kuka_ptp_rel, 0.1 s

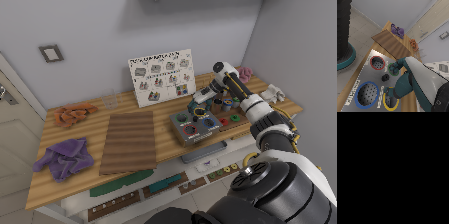R joints 20 59 72 94 -91 -77, 409 -517 138, 2 4 -100, 43 90 4, 54, tips 15 12 124, 24 81 125, 6 81 125, -10 40 66, -21 39 60. Torso joints 450. Base. Head -37 45. Camera 57 -55 695, 57 -43 -71, -60 -80 0

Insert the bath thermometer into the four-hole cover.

PTP_REL {A1 0.07, A2 -0.04, A3 -0.10, A4 -0.05, A5 -0.05, A6 -0.06}
GRIP(54.1)
SET_base({forward -4.3, left -7.9, turn_left 0.48})
